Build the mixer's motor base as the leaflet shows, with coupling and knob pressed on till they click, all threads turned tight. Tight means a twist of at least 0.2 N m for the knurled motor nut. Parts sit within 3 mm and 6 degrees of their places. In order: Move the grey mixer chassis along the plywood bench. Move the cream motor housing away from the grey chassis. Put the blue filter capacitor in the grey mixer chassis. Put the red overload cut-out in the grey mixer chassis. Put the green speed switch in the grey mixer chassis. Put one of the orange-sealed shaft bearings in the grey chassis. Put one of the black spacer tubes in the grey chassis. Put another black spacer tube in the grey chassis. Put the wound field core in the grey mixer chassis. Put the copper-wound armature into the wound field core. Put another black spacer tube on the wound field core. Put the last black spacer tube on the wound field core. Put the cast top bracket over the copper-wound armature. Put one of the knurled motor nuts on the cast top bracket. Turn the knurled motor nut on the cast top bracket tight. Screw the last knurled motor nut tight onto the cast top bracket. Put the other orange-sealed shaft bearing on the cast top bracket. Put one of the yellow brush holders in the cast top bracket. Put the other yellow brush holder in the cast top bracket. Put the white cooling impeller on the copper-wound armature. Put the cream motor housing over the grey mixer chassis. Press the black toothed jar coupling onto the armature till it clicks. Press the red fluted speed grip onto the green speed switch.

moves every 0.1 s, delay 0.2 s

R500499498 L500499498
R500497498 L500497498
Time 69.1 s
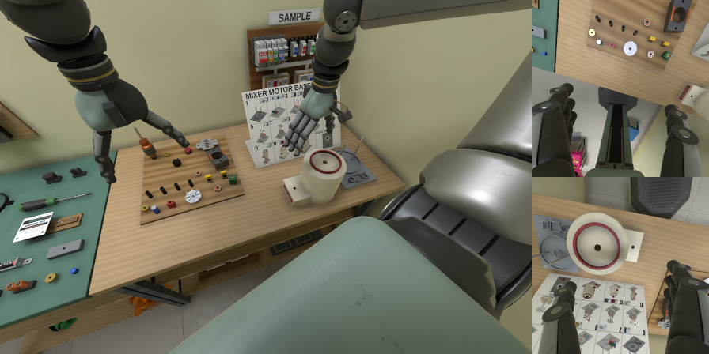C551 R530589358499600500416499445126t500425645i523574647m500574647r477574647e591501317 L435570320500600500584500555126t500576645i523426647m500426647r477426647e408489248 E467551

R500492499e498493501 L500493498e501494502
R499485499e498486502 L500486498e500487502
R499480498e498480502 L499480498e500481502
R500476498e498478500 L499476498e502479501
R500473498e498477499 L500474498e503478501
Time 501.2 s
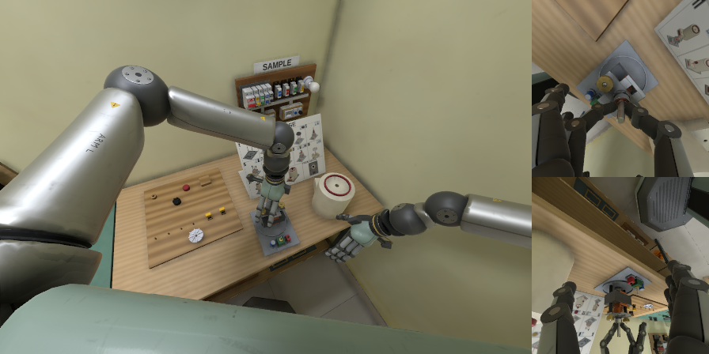C551 R557656312455588517464500407126t500424645i523574647m500574647r477574646e637557255 L503652338498600496542505591008t500513643i523421645m500488645r477421645e440544329 E507551

hold
L497511497t500480490i500501501m500534480r500501500
L497511496t500479489m500537477
L497511495t500478489
L496511495
Lm500538476
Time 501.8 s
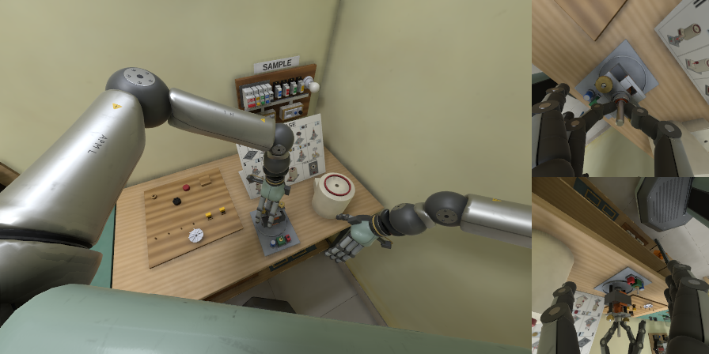C551 R557657312455588517464500407126t500424645i523574647m500574647r477574646e637557255 L503653338498600497542504591008t500513642i523422645m500487645r477423645e440545329 E507551

L496512495
L497514496
L497515496
L498511499m500537477
hold
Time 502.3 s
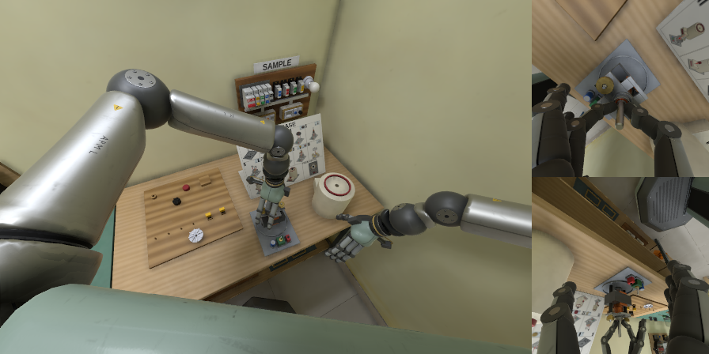C551 R557656312455588517464500407126t500424645i523574647m500574647r477574646e637557255 L503654337498600496542504591008t500513643i523422645m500487645r477423645e440545329 E507551

Lt500479489m500536478
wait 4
Lt500478489m500537477
hold
hold
L498505498
L498501498i500500499
L498500498t500485493i500494496m500527485r500493497
Lt500498499i500483490m500509496r500486492
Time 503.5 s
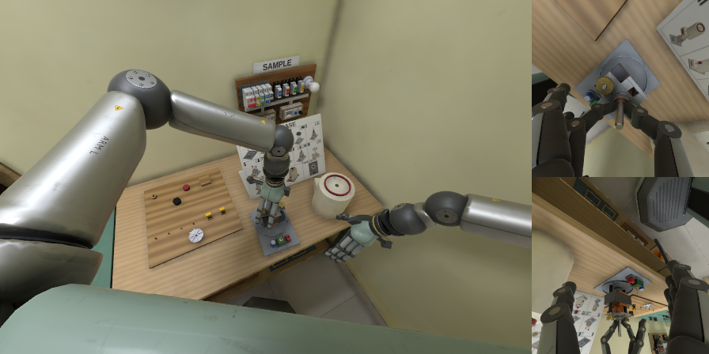C551 R557656312455588517464500407126t500424645i523574647m500574647r477574646e637557255 L503654337498600496542504591008t500513643i523422645m500487646r477423645e440545329 E507551

L498500498t500508502i500480488m500494501r500480487
Lt500510502i500483488m500492501
Lt500511502i500489492m500490501r500490493
Lt500510503m500495501
Lt500507502r500496497
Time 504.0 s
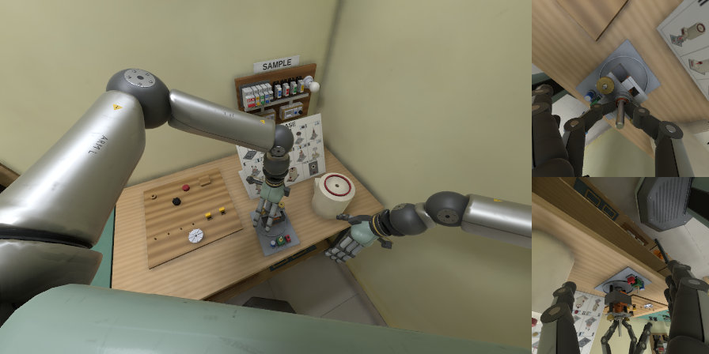C551 R557656311455588517464500407126t500424645i523574647m500574647r477574646e637556254 L502654336498600496542505591014t500516643i523403634m500484646r477405634e440545328 E507551

L499498499t500504501m500498500r500497498
L499492499t500501500m500498500
L498483499t500500499m500498500
L497470499500502500500e497478497
L495462501500506500500
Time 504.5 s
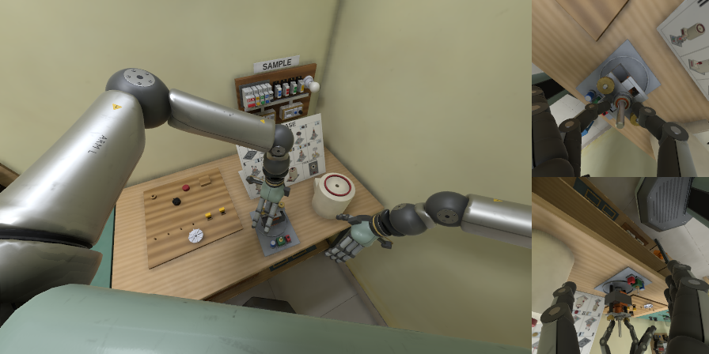C551 R557656311455588517464500407126t500424645i523574647m500574647r477574646e637556254 L502653336498600496542505591030t500526646i523397629m500478647r477397629e440544328 E507551

L482472503500511499500
L468492505500514499500
L458509507500515500500
L455519508500514500500
L455523508500513500500
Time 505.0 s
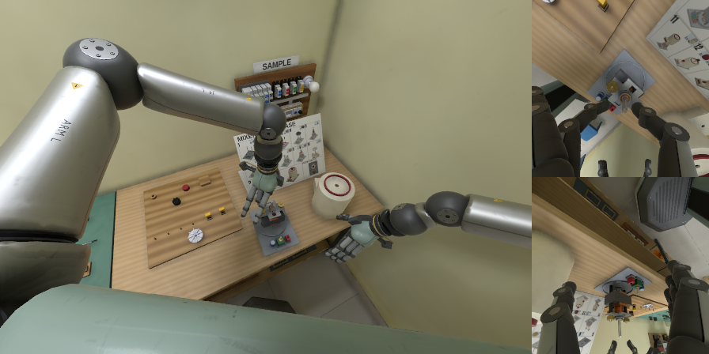C551 R556656311455588517464500407126t500424645i523574647m500574647r477574646e637556254 L495640338498600496555504584031t500525645i523397629m500477647r477397629e431534327 E507551

L456523508500513500500
L455523507500513500500e472507495
L455522507501513499500e471508493
L456522508501513500500e470517493
L459522507500512500500e473520493
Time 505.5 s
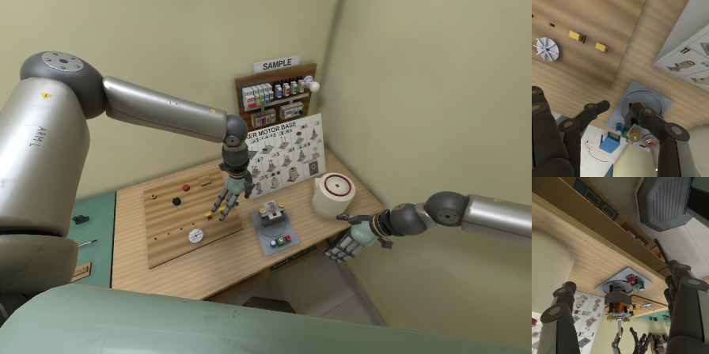C551 R557656311455588517464500407126t500424645i523574647m500574647r477574646e638556254 L471652343497600496574504567031t500525645i523397629m500477647r477397629e415538324 E507551

L465521506500511500500e477521493
L472520505501510500500e480521493
L482518502501508500500e487520495
L491516501500506500500e494518499
L496513499500504500500e500513500
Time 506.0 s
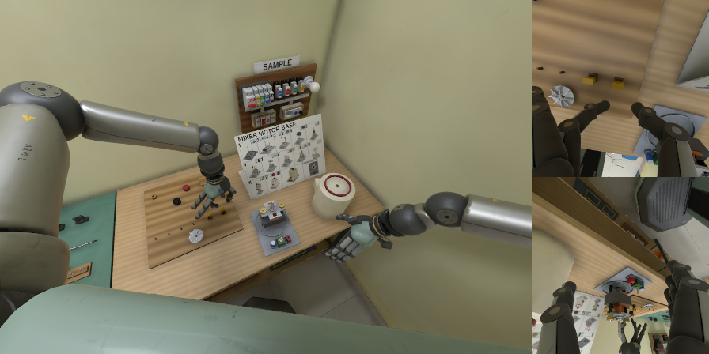C551 R557657311455588517464500407126t500424645i523574647m500574647r477574646e638556254 L452664347497600498587503549031t500525645i523397629m500477647r477397629e400548320 E507551

L499508500e502508502
hold
L500500499
hold
hold
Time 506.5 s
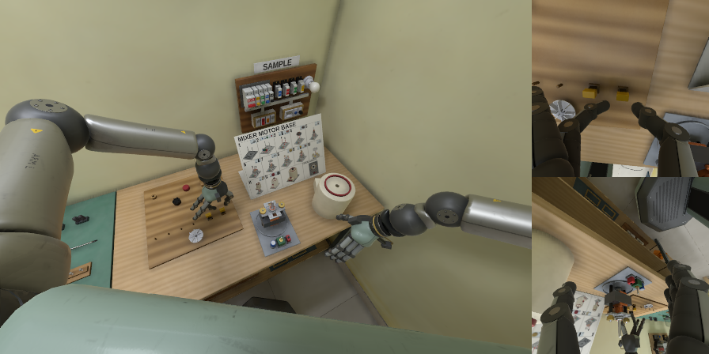C551 R557657311455588517464500407126t500424645i523574647m500574647r477574646e638556254 L449670347497600498590503543031t500525645i523397629m500477647r477397629e399554319 E507551

hold
hold
L500500499
hold
hold
L500499499
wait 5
L500505499
L500512500500501500500
L499515500
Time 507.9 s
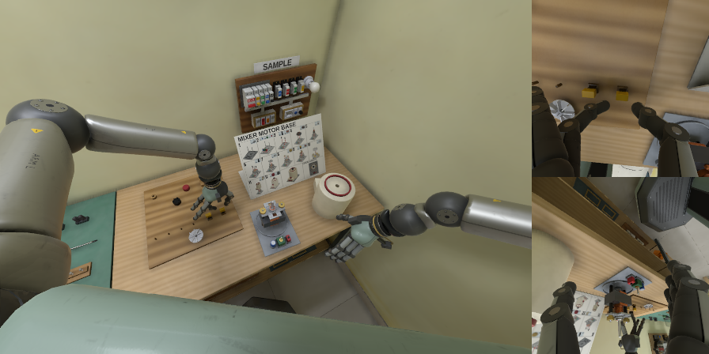C551 R557657311455588517464500407126t500424645i523574647m500574647r477574646e638556254 L449670347498600498590503543031t500525645i523397629m500477647r477397629e399554319 E507551

L499515499501501500500
L499511499
L500507499
L500502499
hold
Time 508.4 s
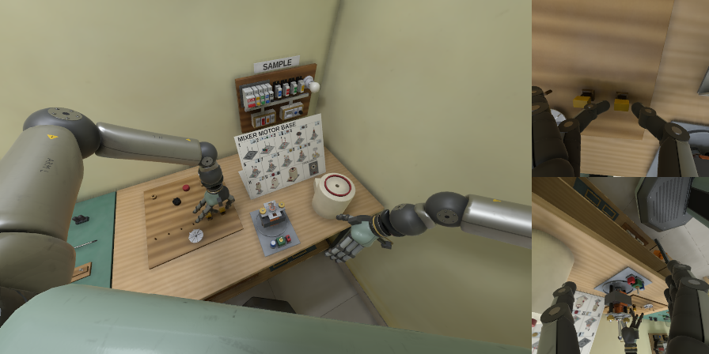C551 R557657311455588517464500407126t500424645i523574647m500574647r477574646e638556254 L449678348497600499591503542031t500525645i523397629m500477647r477397629e401558320 E507551

Lt500499500m500502500
Lt500495500m500506500
hold
Lt500495500m500506500
Lt500495500m500506500
Lt500495500m500506500
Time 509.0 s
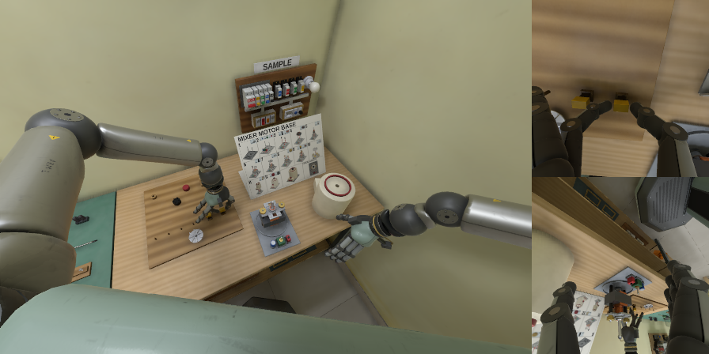C551 R557657311455588517464500407126t500424645i523574647m500574647r477574646e638556254 L450678348497600499591503542023t500522645i523397629m500481647r477397629e401559320 E507551

Lt500497499m500506498
Lt500491496i500503503m500515493r500503502
Lt500486494i500506505m500523488r500506505
Lt500485493i500508506m500523488r500506505
Lt500484494i500506505m500524489r500506505
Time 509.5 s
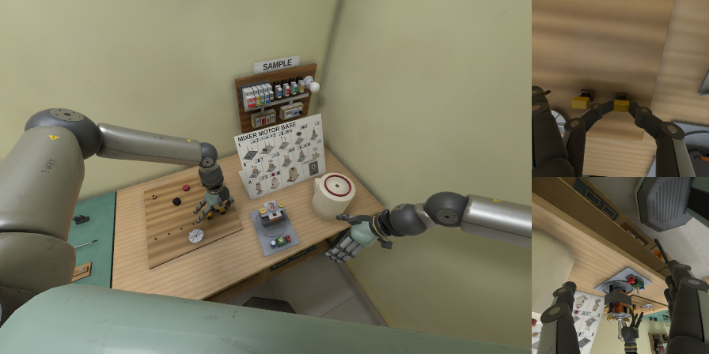C551 R557657311455588517464500407126t500424645i523574647m500574647r477574646e638556254 L450678348497600499591503542017t500520645i523399630m500485647r477400631e401558320 E507551

L499494499i500506505m500523489r500506505
L499488499i500507505r500507505
L500485499i500505504r500506504
L500485499
L499488499i500503502r500504502
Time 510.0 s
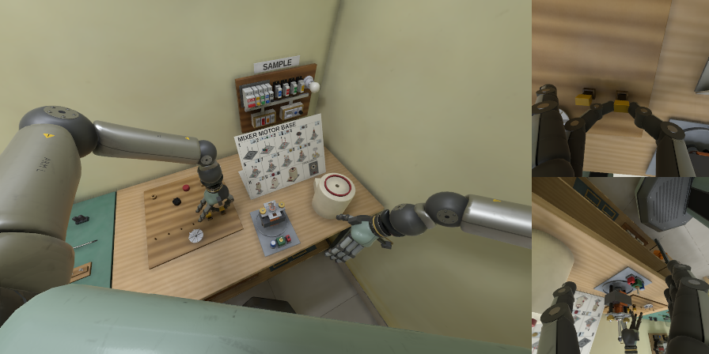C551 R557657311455588517464500407126t500424645i523574647m500574647r477574646e638556254 L450675348497600499591503542016t500519644i523410639m500485646r477409639e400557320 E507551

L499492499i500502501r500504502
Lr500505503
Li500501501r500505503
L500499499i500503502
Li500502501r500502501
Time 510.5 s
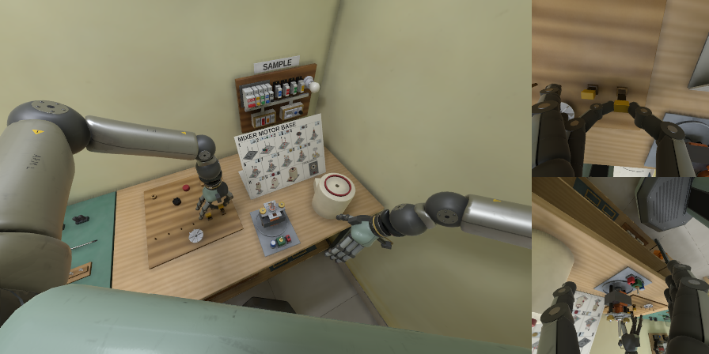C551 R557657311455588517464500407126t500424645i523574647m500574647r477574646e638556254 L449671348497600499591503542016t500519644i523413641m500485646r477416642e399554319 E507551

L500498499i500499500
L499492499i500500499
L499483499i500501501r500501500
L500469499i500503501
L504459498
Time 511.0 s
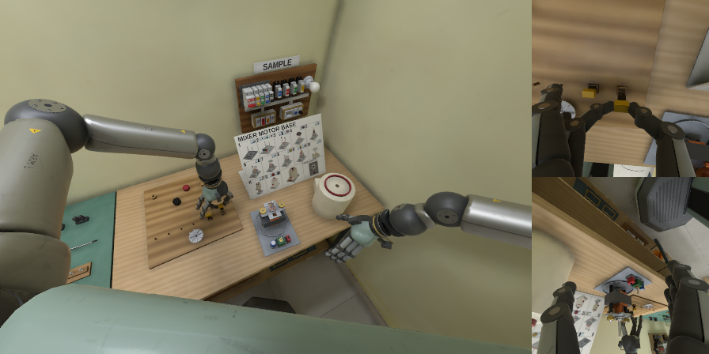C551 R557657311455588517464500407126t500424645i523574647m500574647r477574646e638556254 L449668347497600499591503542016t500519644i523414642m500485646r477419644e398554319 E507551

L514458495500501500500i500501500r500502501e506475501
L527463491500502500500i500503501r500503501
L538471488i500504502
L544478486500501500500
L544481486500502500500i500503501
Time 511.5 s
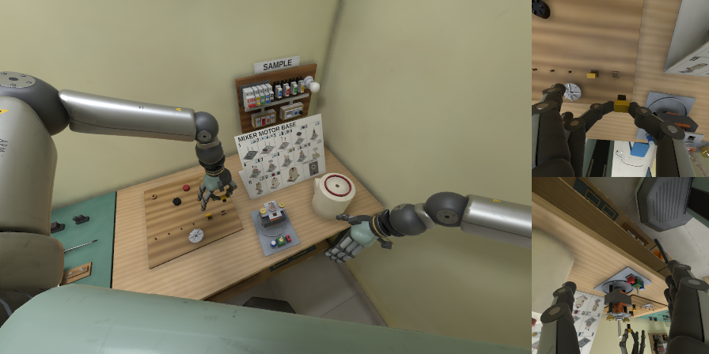C551 R557657311455588517464500407126t500424645i523574647m500574647r477574646e638557254 L458649345498600500591502541016t500519644i523418643m500485646r477422645e399542319 E507551

L545481486
L545481486500501500500e539489510
L545481486501501500500e543478506
L545481486501502500500e543477503
L544483486
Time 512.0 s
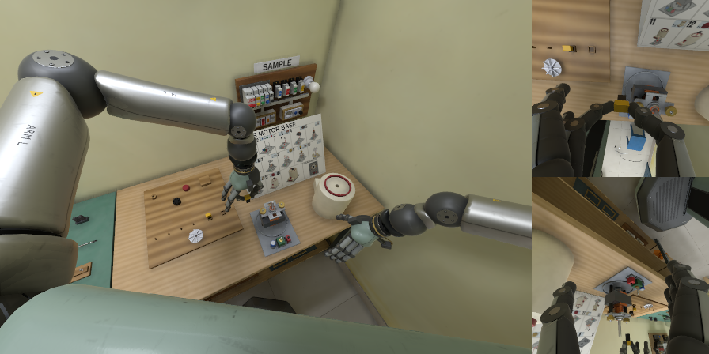C551 R557657311455588517464500407126t500424645i523574647m500574647r477574646e638557254 L483639338497600500592503538016t500519644i523422645m500485646r477423645e416537324 E507551

L540494487500502499500
L534507489500502499500
L519520493
L506527497
L499526499
